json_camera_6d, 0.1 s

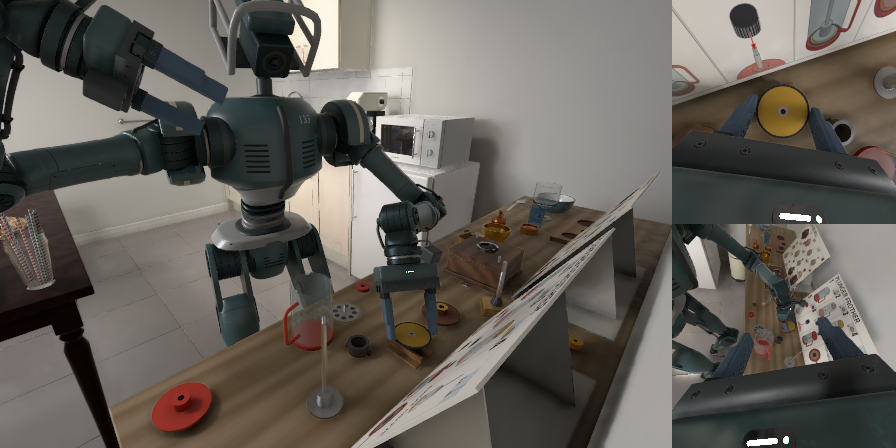R -168 -145 415, 78 33 53, 60 -16 -78, 87. L 140 195 602, 9 99 -14, -98 7 -17, 69. Base. Camera 446, 0 -93 -37
{"right": {"position": [-0.168, -0.145, 0.415], "rotation": [0.173, -0.931, 0.322, 0.604, -0.158, -0.781], "gripper": 0.087}, "left": {"position": [0.140, 0.195, 0.602], "rotation": [0.155, -0.154, -0.976, -0.984, 0.067, -0.167], "gripper": 0.069}, "base": [0.000, 0.000, 0.000]}

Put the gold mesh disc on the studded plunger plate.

{"right": {"position": [-0.149, -0.120, 0.416], "rotation": [0.202, -0.893, 0.403, 0.676, -0.171, -0.717], "gripper": 0.047}, "left": {"position": [0.129, 0.167, 0.616], "rotation": [0.081, -0.150, -0.985, -0.996, 0.035, -0.087], "gripper": 0.066}, "base": [0.000, 0.000, 0.000]}
